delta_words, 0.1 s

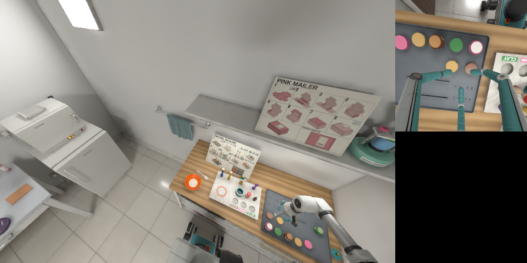R 564 1075 183, 0 100 0, -66 0 75, 53, tips 0 -33 200, 29 17 200, -29 17 200. Base. Camera 1165, 0 74 67, 100 1 0

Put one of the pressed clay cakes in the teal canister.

R right 26 down 40 near 25 cw 7 open 1t500500500i500500500m500500500 B500500500
